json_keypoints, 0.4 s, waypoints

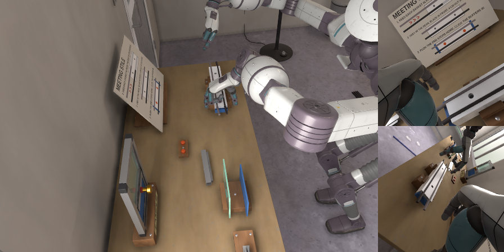R 740 -489 143, 44 0 -90, 3 100 2, 47, tips 22 12 153, 22 104 155, 9 55 93. L 712 -66 91, 0 -1 -100, -100 0 0, 73, tips 22 7 153, 22 -117 155, 9 -54 93. Base. Camera 810 964 1024, 3 -70 -71, -99 5 -10
{"right": {"points": [687.6, -489.3, 250.5, 739.3, -522.8, 142.2, 741.4, -455.8, 143.2], "thumb": [21.8, 12.1, 153.2], "index": [21.5, 104.3, 154.9], "middle": [8.7, 54.8, 93.0]}, "left": {"points": [711.3, -64.9, 210.6, 665.4, -65.9, 90.4, 758.2, -66.0, 90.8], "thumb": [21.5, 7.5, 153.1], "index": [21.7, -117.3, 154.5], "middle": [8.8, -54.1, 92.6]}, "base": [0.0, 0.0, 0.000]}

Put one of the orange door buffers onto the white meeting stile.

{"right": {"points": [687.6, -488.9, 250.6, 739.3, -522.5, 142.3, 741.4, -455.4, 143.3], "thumb": [21.9, 11.6, 153.9], "index": [21.5, 104.4, 154.9], "middle": [8.7, 54.7, 93.5]}, "left": {"points": [775.9, 2.7, 232.2, 741.0, 0.7, 112.3, 809.8, 4.0, 112.0], "thumb": [21.6, -10.1, 153.0], "index": [21.7, -100.9, 148.4], "middle": [8.0, -54.2, 92.0]}, "base": [-0.1, -0.1, -0.001]}
